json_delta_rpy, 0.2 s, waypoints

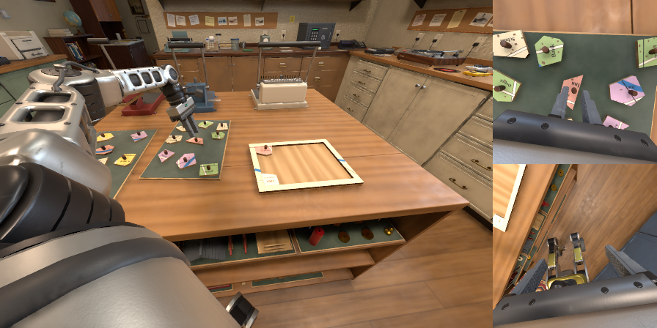R 306 -153 331, 0 0 -100, 0 -100 0, 110. L 433 580 61, 11 -23 -97, -91 -42 0, 24. Base. Head 38 41. Camera 106 52 398, 59 47 -66, 62 -78 0

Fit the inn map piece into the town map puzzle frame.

{"left": {"position": {"x": 0.5, "y": 0.3, "z": -0.9}, "rotation": {"roll": 0.1, "pitch": 0.0, "yaw": 0.0}}}
